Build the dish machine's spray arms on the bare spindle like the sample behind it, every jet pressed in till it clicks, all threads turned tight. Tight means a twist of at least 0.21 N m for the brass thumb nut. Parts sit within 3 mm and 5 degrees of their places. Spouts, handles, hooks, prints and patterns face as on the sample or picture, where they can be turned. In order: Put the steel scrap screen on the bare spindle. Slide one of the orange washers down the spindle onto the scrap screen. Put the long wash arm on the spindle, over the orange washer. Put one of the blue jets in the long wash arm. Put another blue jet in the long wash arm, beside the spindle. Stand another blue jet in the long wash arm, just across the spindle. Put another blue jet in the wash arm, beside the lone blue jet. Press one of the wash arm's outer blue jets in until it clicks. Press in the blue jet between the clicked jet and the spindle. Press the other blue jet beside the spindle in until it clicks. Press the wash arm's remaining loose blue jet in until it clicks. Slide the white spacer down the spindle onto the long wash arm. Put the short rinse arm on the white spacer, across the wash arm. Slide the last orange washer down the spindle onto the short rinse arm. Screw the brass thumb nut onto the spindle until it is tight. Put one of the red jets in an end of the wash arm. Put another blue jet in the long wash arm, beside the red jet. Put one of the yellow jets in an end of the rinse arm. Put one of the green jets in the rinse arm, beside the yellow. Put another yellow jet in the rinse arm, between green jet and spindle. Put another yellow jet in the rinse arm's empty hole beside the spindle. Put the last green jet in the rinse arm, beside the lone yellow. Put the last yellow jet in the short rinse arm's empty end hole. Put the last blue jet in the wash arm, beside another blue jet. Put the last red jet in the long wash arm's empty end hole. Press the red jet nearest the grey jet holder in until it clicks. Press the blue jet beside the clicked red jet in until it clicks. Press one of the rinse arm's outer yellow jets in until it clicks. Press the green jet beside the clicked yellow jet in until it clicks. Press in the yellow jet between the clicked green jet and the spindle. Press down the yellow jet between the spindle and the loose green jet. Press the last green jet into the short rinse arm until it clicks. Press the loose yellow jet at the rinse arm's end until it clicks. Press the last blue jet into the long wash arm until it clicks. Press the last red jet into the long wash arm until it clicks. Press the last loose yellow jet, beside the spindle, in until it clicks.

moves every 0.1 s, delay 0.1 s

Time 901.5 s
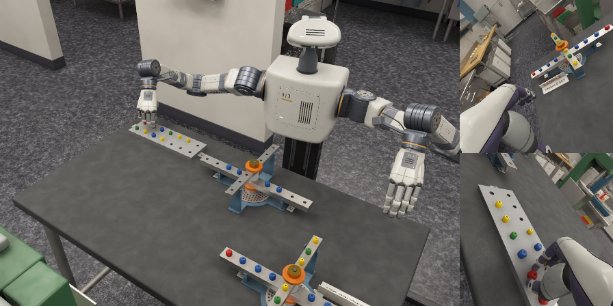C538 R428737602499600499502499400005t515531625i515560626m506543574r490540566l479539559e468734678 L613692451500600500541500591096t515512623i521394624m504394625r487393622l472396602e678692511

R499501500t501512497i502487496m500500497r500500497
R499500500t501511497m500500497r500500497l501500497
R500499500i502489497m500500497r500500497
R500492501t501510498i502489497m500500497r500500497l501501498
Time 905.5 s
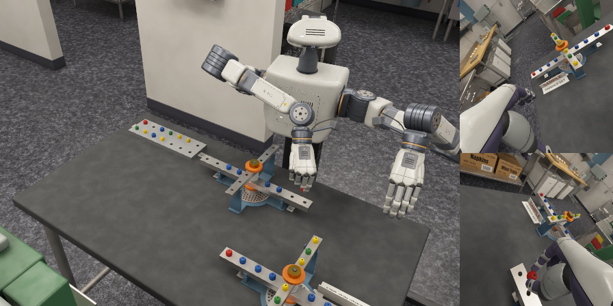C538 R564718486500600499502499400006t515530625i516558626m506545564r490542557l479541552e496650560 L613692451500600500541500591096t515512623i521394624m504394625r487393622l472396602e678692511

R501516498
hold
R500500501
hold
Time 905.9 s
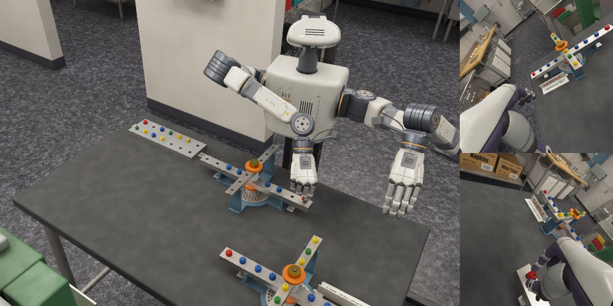C538 R564724485500600498501498400006t515530625i516558626m506545564r490542557l479541552e498653557 L612692451500600500541500591096t515512623i521394624m504394625r487393622l472396602e678692511

R500500500
R500500498
R501501497
hold
R501502499
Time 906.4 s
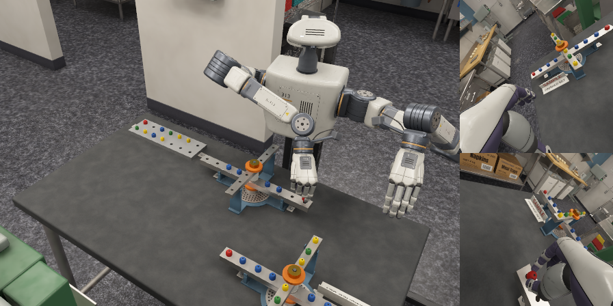C538 R564724485500600498501498400006t515530625i516558626m506545564r490542557l479541552e499653557 L613692451500600500541500591096t515512623i521394624m504394625r487393622l472396602e678692511

R501505500
R500509500t502510497r500501500l500500501
R500508500
hold
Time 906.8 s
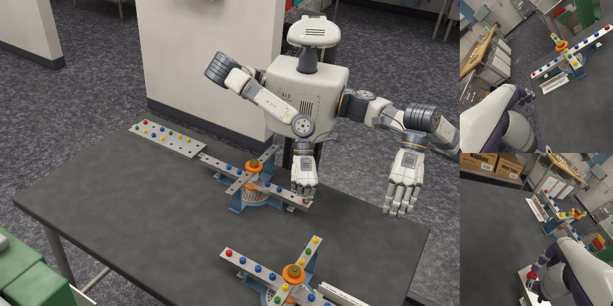C538 R565726484500600498502498400006t515531625i516558626m506545564r490542557l478541552e499654556 L613692451500600500541500591096t515512623i521394624m504394625r487393622l472396602e678692511

hold
R500500501t501507498i501493498
R500499500t500502499i500498499
R500498500t500499500i500501500
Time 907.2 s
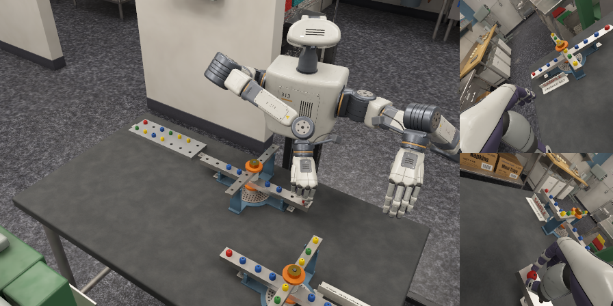C538 R565727484500600498502498400006t515531625i516559626m506545564r490542557l478541552e499654556 L613692451500600500541500591096t515512623i521394624m504394625r487393622l472396602e678692511

R500495500t500497500i500503500
R500485501t500495500i499505500
R498474502t500490500i499513499m500500502r500498503l501498502
R490463507t500495500i499509499m500497505r500498504l500499504e490483516
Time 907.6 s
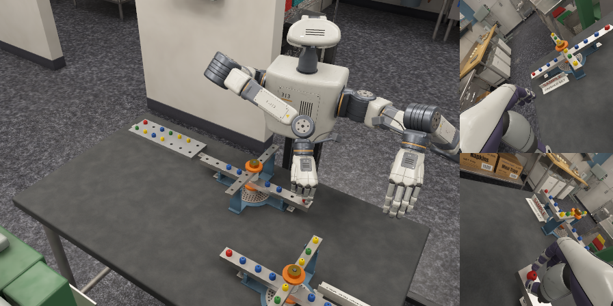C538 R565725484500600498501498400010t515528625i516562626m506545564r490542557l478541552e499654557 L613692451500600500541500591096t515512623i521394624m504394625r487393622l472396602e678692511

R479458515t500499500m500498505r500497504e480479524
R466461524m500500503r500500505l500500503e467480531
R458470530i500499500m500500502r500500504e458486534
R452481533m500500502l500500502e454492537
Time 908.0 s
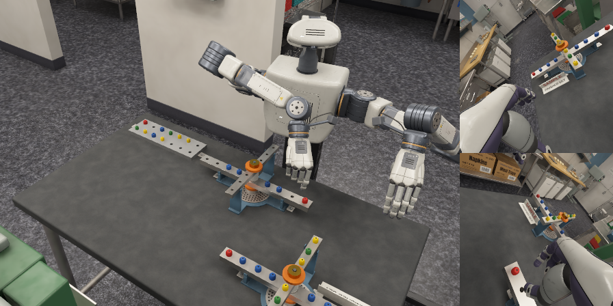C538 R558710489500600498501498400018t515523625i515571625m506543569r490540562l478540556e492647565 L613692451500600500541500591096t515512623i521394624m504394625r487393622l472396602e678692511

R450489534m500500502r500500502l500500502e453497539
R449494535m500500502e453501542
R449497536m500500502e455506543
R449500536m500500502l501499501e456510545
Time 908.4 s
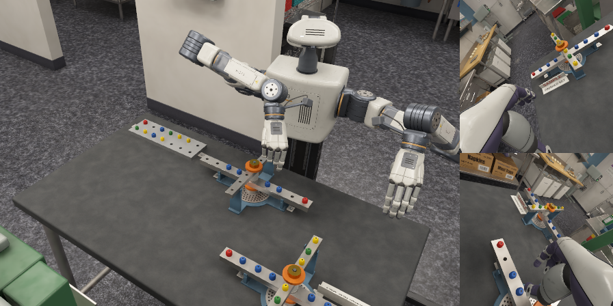C538 R540705503500600498502498400017t515524625i515570625m506543571r490540566l478540559e475645580 L613692451500600500541500591096t515512623i521394624m504394625r487393622l472396602e678692511

R449503536e458515547
R450504535m500501502e460518549
R450505535e462523550
R449506536e465528552
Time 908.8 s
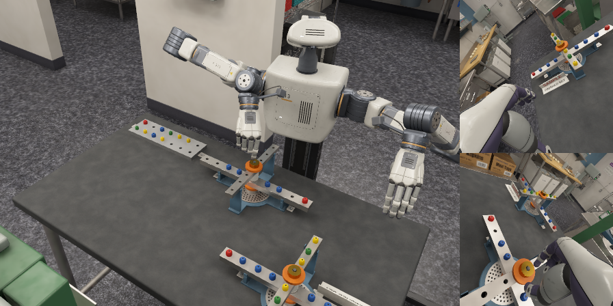C538 R521705517500600498502498400017t515524625i515570625m507543573r490540566l479539560e459650598 L613692451500600500541500591096t515512623i521394624m504394625r487393622l472396602e678692511

R449508536e468533554
R449509536e473537556
R450510535e477541556
R450511535e482544556
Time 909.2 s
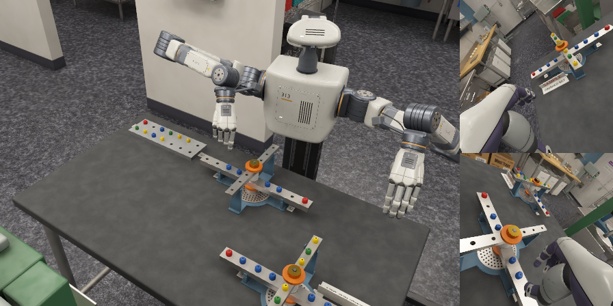C538 R503708531500600498502498400018t515524625i515570625m507543574r490540566l479539560e447662619 L613692451500600500541500591096t515512623i521394624m504394625r487393622l472396602e678692511

R450511535
R450512535
R450513535
R451514534
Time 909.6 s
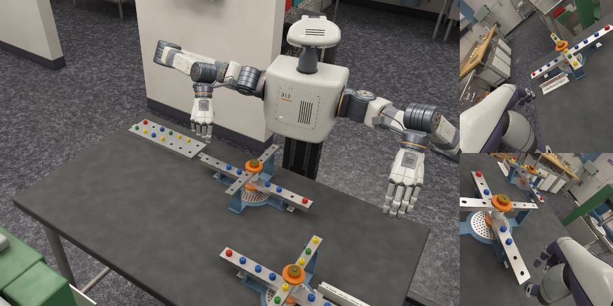C538 R484712545500600498501498400018t515524625i515570625m507543574r490540566l479539560e442680641 L613692451500600500541500591096t515512623i521394624m504394625r487393622l472396602e678692511

R451514534
R451514534
R451515535e515548534
R451516534e517544530
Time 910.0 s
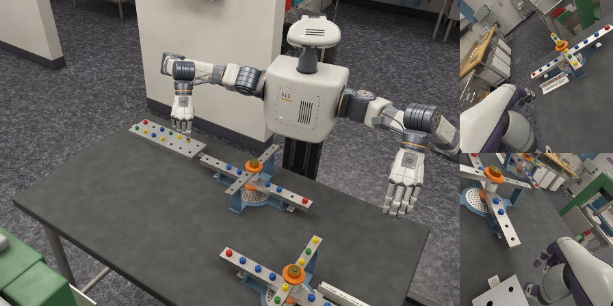C538 R466717559500600498501498400018t515524625i515570625m507543574r490540566l479539560e445700658 L613692451500600500541500591096t515512623i521394624m504394625r487393622l472396602e678692511

R451517534
R451517534
R451519534e518529520
R452520533e517526517
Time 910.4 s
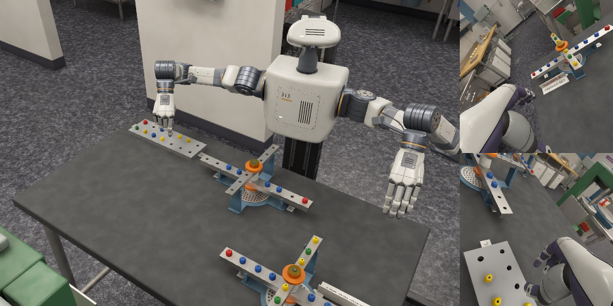C538 R448724572500600498501498400018t515524625i515570625m507543574r490540566l479539560e453715668 L613692451500600500541500591096t515512623i521394624m504394625r487393622l472396602e678692511

R455523531e515522513
R467524523
R480524514
R492516505
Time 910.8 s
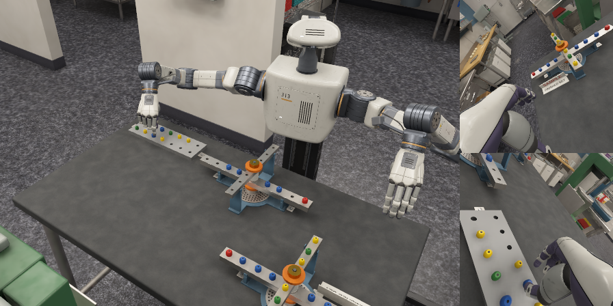C538 R432732584501600498501498400018t515524625i515570625m507543574r490540566l479539560e458724673 L612692451500600500541500591096t515512623i521394624m504394625r487393622l472396602e678692511

R498507501500500501500
hold
R500500500
hold
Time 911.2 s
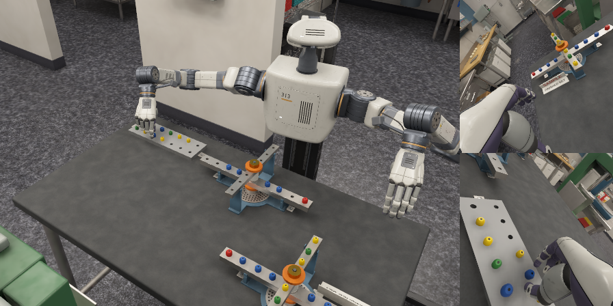C538 R430736586500600498502498400018t515524625i515570625m507543574r490540566l479539560e460725675 L613692451500600500541500591096t515512623i521394624m504394625r487393622l472396602e678692511

R501502500t499506500i500495500
R502506500
R502507500t500505500i500495500
R501505500t500505500i500495500
Rt501505500i501495500
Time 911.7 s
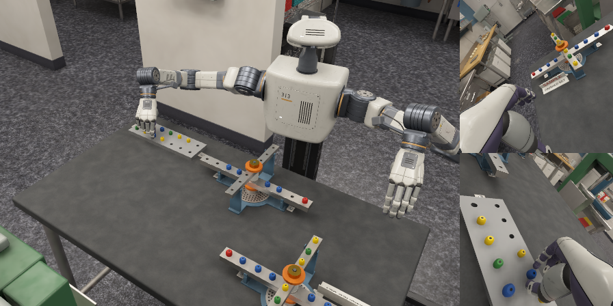C538 R430737586499600498501498400010t514529625i515566625m507543574r490540566l479539560e461725675 L613692451500600500541500591096t515512623i521394624m504394625r487393622l472396602e678692511

Ri501495500
Rt501507499i501495500
Rt501507500i499500500
Rt501505499i500496499
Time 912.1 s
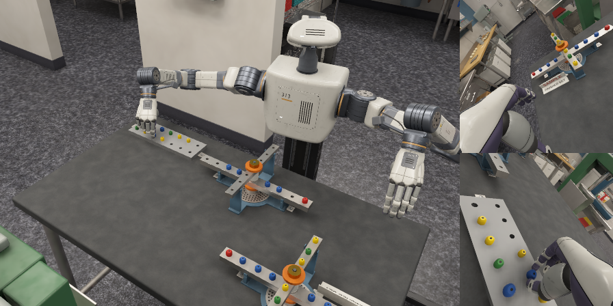C538 R430737586499600498502498400006t514531625i516561626m507543574r490540566l479539560e461725675 L613692451500600500541500591096t515512623i521394624m504394625r487393622l472396602e678692511

Rt501510497i501491497m500500498r500501498l500500498
Rt502514495i502486495m500500497r500500497l501500497
Rt502513496i502488496m500500497
R500502500m500500497r500500497l501501497
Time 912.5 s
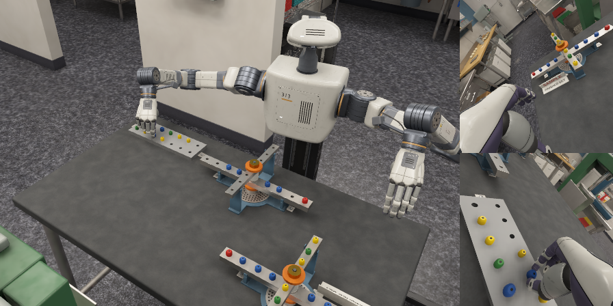C538 R430737586499600498502498400004t514532625i516560625m507544573r490540564l479539558e461725675 L613692451500600500541500591096t515512623i521394624m504394625r487393622l472396602e678692511

R500501500t502512497i502490497m500500497r500500497
R500500500t501511497i501491497m500500497l500500498
R500497500t501510497m500500497r500500497l500500498
R500488500m500500497l500500498
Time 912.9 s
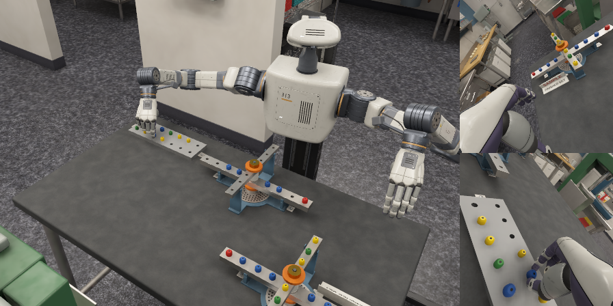C538 R430737586499600498502498400004t514532625i516560625m507544569r490540561l479540555e461725675 L613692451500600500541500591096t515512623i521394624m504394625r487393622l472396602e678692511

R502477499i501492498m500500497r500501497l500501498e493495493
R510471493500501500500t501509498m500500497l500501498e490491490
R520471486500502500500e488487488
R532473477500504500500m500501498r500501499l500501499e487482489
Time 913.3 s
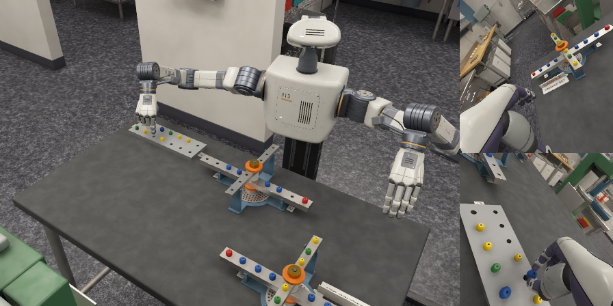C538 R431731585500600498501498400004t514533624i515561626m507544566r490541558l479540552e458723673 L613692451500600500541500591096t515512623i521394624m504394625r487393622l472396602e678692511

R542475471500506500500e485478486
R548476466500507500500e482473482
R549479465500507499500e481468478
R550481464500506499500
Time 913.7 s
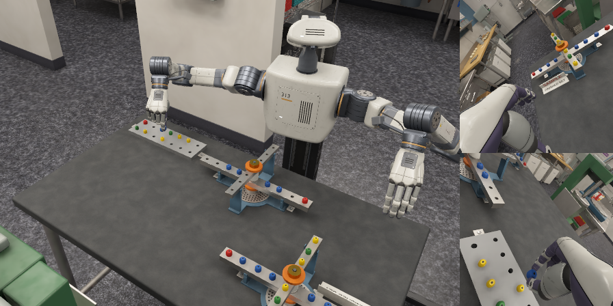C538 R445721575499600498494498400005t514533625i515561626m507545564r490542557l478541552e453715669 L613692451500600500541500591096t515512623i521394624m504394625r487393622l472396602e678692511

R550482464500506499500
R550484464500507500500
R551485464499507500500
R551486464499507500500e491443455
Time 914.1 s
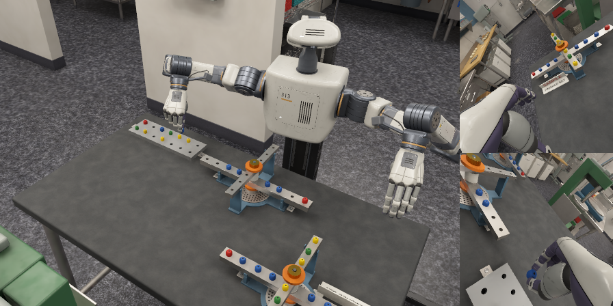C538 R463714561499600499486499401005t514533625i515561626m507545564r490542557l478541552e445699658 L613692451500600500541500591096t515512623i521394624m504394625r487393622l472396602e678692511

R551486464499507499500t501508498m500500501r499501500e496441451
R551487464500507499500e503438446
R552489464500507499500
R552490463500507500500
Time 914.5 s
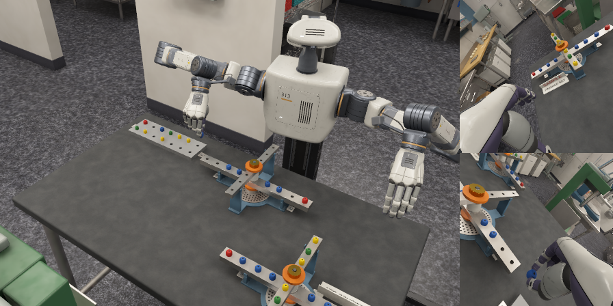C538 R482709546499600498477498403005t514533625i515561626m507545564r490542557l478541552e443677639 L613692451500600500541500591096t515512623i521394624m504394625r487393622l472396602e678692511

R551490463499507500500
R551492463499507500500e530453438
R552493463499507499500e536458439
R553495463500507499500e542462441
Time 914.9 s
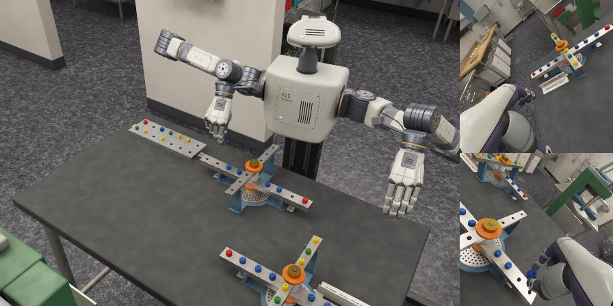C538 R501705532499600498469498405005t514533625i515561626m507545564r490542557l478541552e450658615 L613692451500600500541500591096t515512623i521394624m504394625r487393622l472396602e678692511

R553496463500507500500
R552498463500507500500
R552500463499507500500
R552503463499507500500e553487451
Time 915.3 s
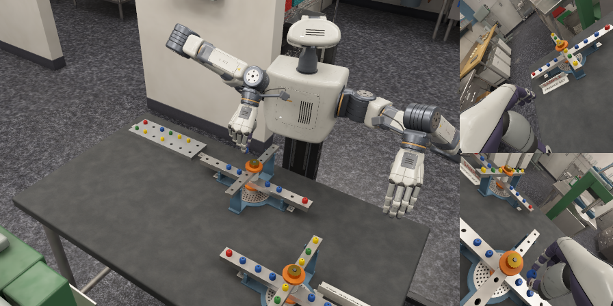C538 R520703517499600499460498408005t514533625i515561626m507545564r490542557l478541552e466645593 L613692451500600500541500591096t515512623i521394624m504394625r487393622l472396602e678692511

R552506463499507500500e556491454
R551512464500507500500e556497456
R549518466500507500500e554505458
R544528469499506500500e550512461
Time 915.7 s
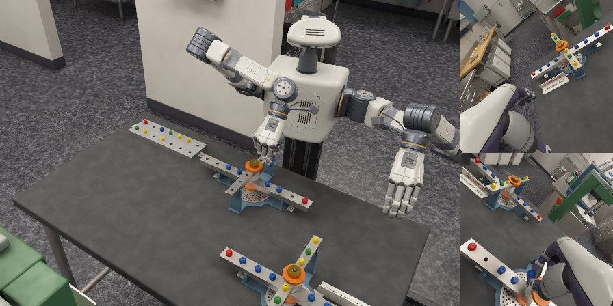C538 R539705503498600499452498412005t514533625i515561626m507545564r490542557l478541552e486642574 L613692451500600500541500591096t515512623i521394624m504394625r487393622l472396602e678692511

R538537473499505500500
R525541481e524528469
R513537490499502499500e506533474
R503524497e495525484
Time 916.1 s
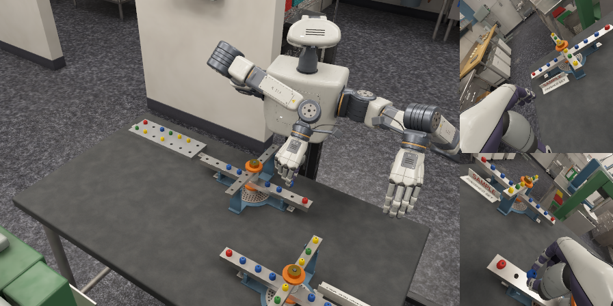C538 R554718492498600499446498416005t514533625i515561626m507545564r490542557l478541552e502648559 L613692451500600500541500591096t515512623i521394624m504394625r487393622l472396602e678692511

hold
hold
hold
hold
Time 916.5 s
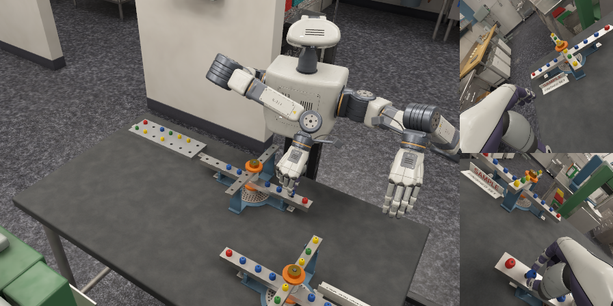C538 R555724491499600498445498417005t514533625i515561626m507545564r490542557l478541552e500655555 L612692451500600500541500591096t515512623i521394624m504394625r487393622l472396602e678692511

R500501498
R500502498e498508496
R501506499e496513493
R500508500e495514493
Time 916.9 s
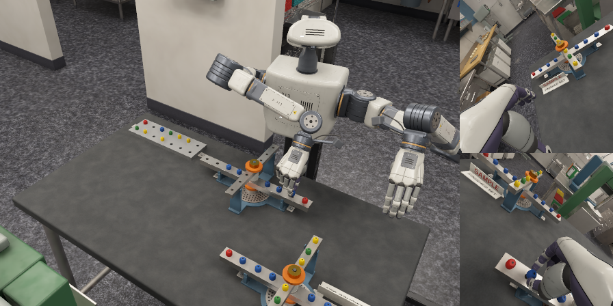C538 R555724491499600498445498416005t514533625i515561626m507545564r490542557l478541552e500655555 L613692451500600500541500591096t515512623i521394624m504394625r487393622l472396602e678692511

R500507500e497509496
hold
hold
hold
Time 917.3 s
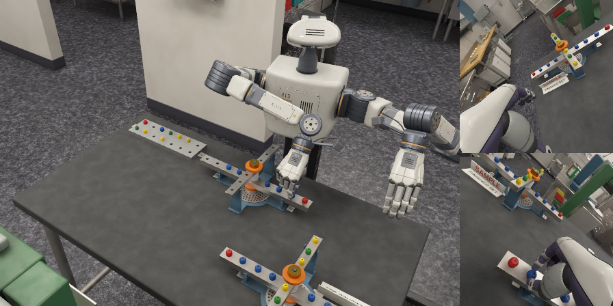C538 R555726491499600498445498416005t514532625i515561626m507545564r490542557l478541552e499659553 L613692451500600500541500591096t515512623i521394624m504394625r487393622l472396602e678692511

hold
Rt500504499i501496499
R500499500t500501500i500501500
R500498500t500498500i500502500
R500495500t500496500i499504500
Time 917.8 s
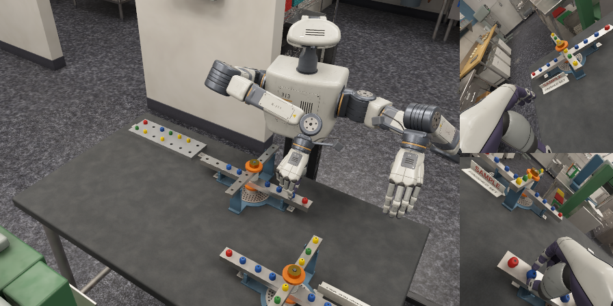C538 R555726491499600498445498416007t514532625i516562626m507545565r490542557l478541552e499659553 L613692451500600500541500591096t515512623i521394624m504394625r487393622l472396602e678692511

R500485500t500491499i499508499m500500502r500500502l500499501
R498473501500499500500m500498504l500499504
R491460508500497500500t501496500m500499503r500498506l500499503
R481454517500494500500i500501500m500498505l501498503e475478524
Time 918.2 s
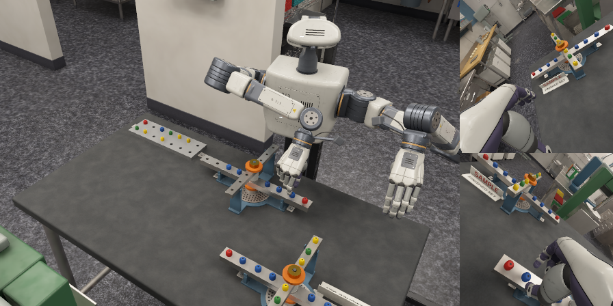C538 R555720491499600498446498416017t514524624i515569625m507544567r490542559l478540554e498657555 L613692451500600500541500591096t515512623i521394624m504394625r487393622l472396602e678692511

R470459528501490500500t501501500r500500503l501498503e459480532
R461470536501487500500m499499504r500500502l501499503e448487538
R455484541501485500500r500500502e440497542
R452491543500485500500m500500502l501500502
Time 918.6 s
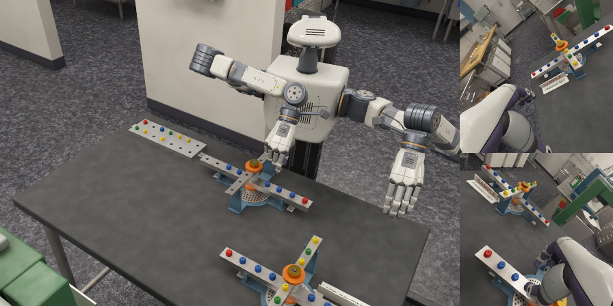C538 R543706502499600498457498410016t515524624i515570625m506542572r490541564l479539557e485651566 L613692451500600500541500591096t515512623i521394624m504394625r487393622l472396602e678692511

R452499544500484500500m500501502r500500502
R452503543500485500500
R452507543501484500500
R452509543501485500500m500501501l500501501e450530562
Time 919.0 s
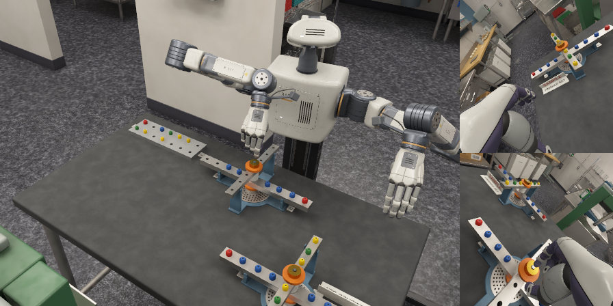C538 R526705519499600497476497403017t515524624i515570625m506543574r490541566l479538559e462655585 L613692451500600500541500591096t515512623i521394624m504394625r487393622l472396602e678692511

R453512543501485500500e456534567
R453513542500485500500e462539572
R453515542501485500500e469545574
R453516542501485500500e478547576
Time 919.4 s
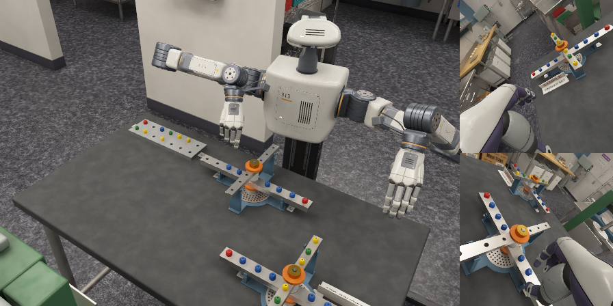C538 R509710536500600497496497400017t515524624i515570625m506543574r490541566l479539560e446668610 L613692451500600500541500591096t515512623i521394624m504394625r487393622l472396602e678692511

R453518542501485500500
R454518541500485501500
R454520541500485501500
R454521541500485501500
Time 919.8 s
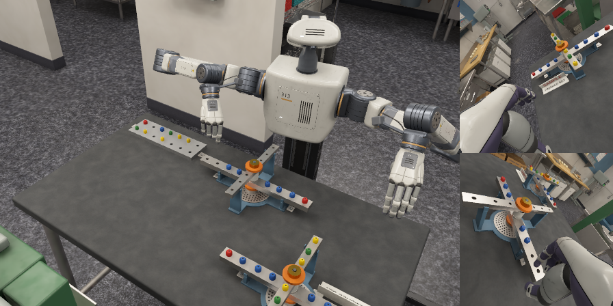C538 R492716552500600498515498401017t515524624i515570625m506543574r490541566l479539560e441686639 L613692451500600500541500591096t515512623i521394624m504394625r487393622l472396602e678692511

R454523541501485500500
R455524540500485500500
R456526539500485500500e526534547
R459528536500486501500e525528539
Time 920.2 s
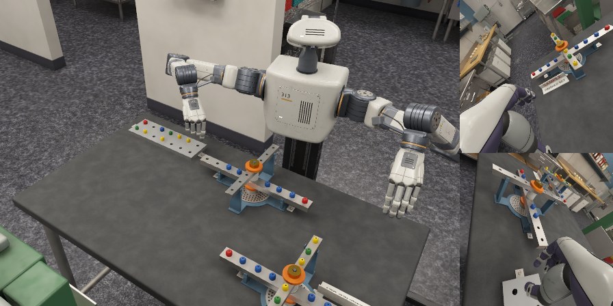C538 R475725568501600498534498406017t515524624i515570625m506543574r490541566l479539560e448702664 L613692451500600500541500591096t515512623i521394624m504394625r487393622l472396602e678692511

R469529527501490501500e519520526
R482527516501494501500
R493518507
hold
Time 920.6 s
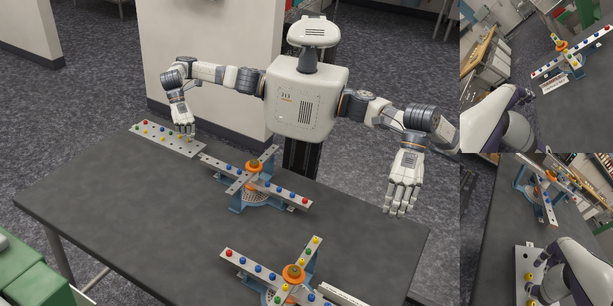C538 R465735577501600498545498411017t515524624i515570625m506543574r490541566l479539560e457710676 L613692451500600500541500591096t515512623i521394624m504394625r487393622l472396602e678692511

hold
hold
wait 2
R501504499t500504500i500496500
R501507499
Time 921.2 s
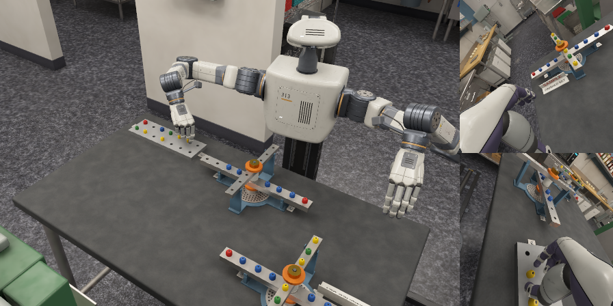C538 R465736578500600499545499411017t515524624i515570625m506543574r490541566l479539560e457711676 L613692451500600500541500591096t515512623i521394624m504394625r487393622l472396602e678692511

R501507499t500504500i500496500
Rt500504500i500496500
R500503500500500499500i500496500
Rt500505500i500496500
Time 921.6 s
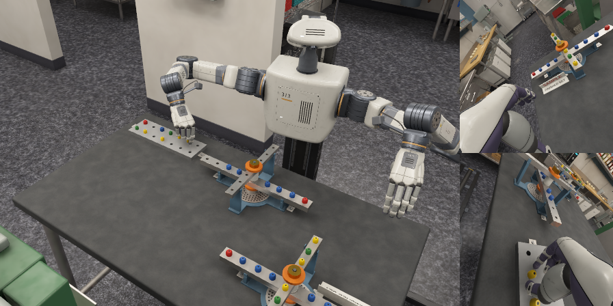C538 R465737577500600499545499411012t515527624i515565625m506543574r490541566l479539560e457710677 L613692451500600500541500591096t515512623i521394624m504394625r487393622l472396602e678692511

Rt500506500i500496500
Ri500496500
R500504499t500507499i500495500
Rt501508499i501495500
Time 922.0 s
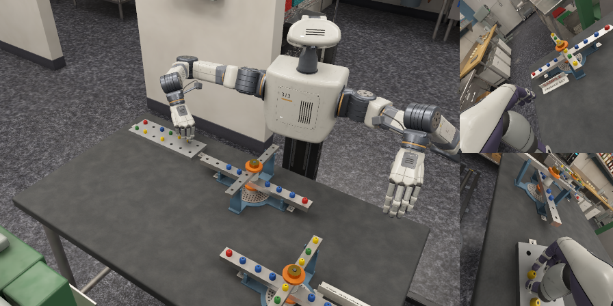C538 R465737578500600499545499411008t514529625i515561625m506544574r490541566l479539560e457710677 L613692451500600500541500591096t515512623i521394624m504394625r487393622l472396602e678692511

Ri500501500
Rt500502499i500499499
R500503500t501505498i501493498m500500499r500500499l500500499
R500501500t501507498i502489497m500500497r500500497l500500497
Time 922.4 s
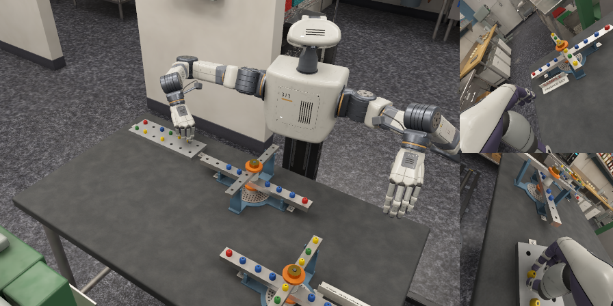C538 R465737577500600499545499411004t515533625i516560626m506544575r490541566l479539560e457710676 L613692451500600500541500591096t515512623i521394624m504394625r487393622l472396602e678692511

R500500500
R500496500m500500497r500500497
R500487500i501493498m500500497r500500497l501501498
R501477497t501508498m500500497l501501498
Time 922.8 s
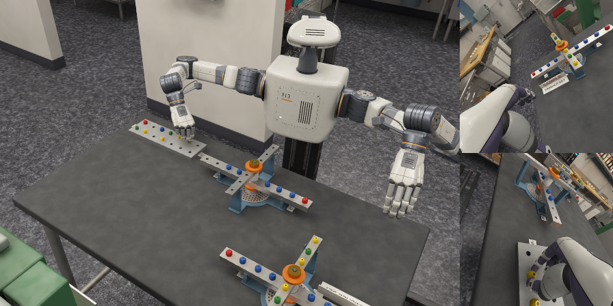C538 R465737577501600499545499411003t515532624i516558625m506544572r490541563l478539557e457710676 L613692451500600500541500591096t515512623i521394624m504394625r487393622l472396602e678692511

R506474488500498500500m500500497r500500497l501501498
R512475476500496500500m500500497l500500498
R519477462500494500500m500500497r500501497l500500498
R523478452500494500500
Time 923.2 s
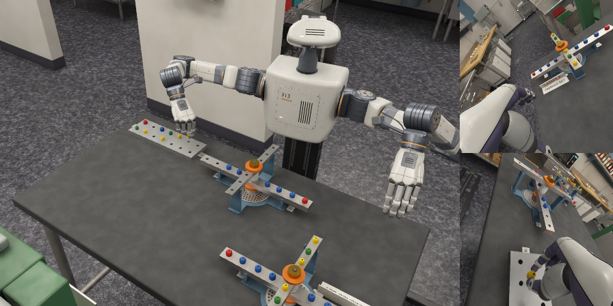C538 R467728573501600499547498412003t515532625i516558626m507544568r490541560l479540554e453707671 L613692451500600500541500591096t515512623i521394624m504394625r487393622l472396602e678692511

R526479448500493500500m500501498l500501498
R526480447500493500500
R526481446499492500500e486466438
R526483446499492500500e492466438
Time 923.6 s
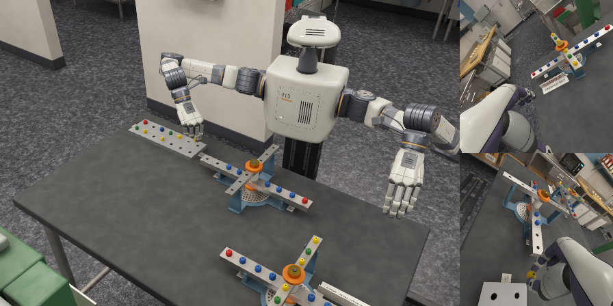C538 R476720555501600499555499416004t515532625i516558626m507545565r490542558l478541552e443695650 L613692451500600500541500591096t515512623i521394624m504394625r487393622l472396602e678692511

R526484446499492500500
R527485446500493500500
R527486446500493500500
R527486445499493500500
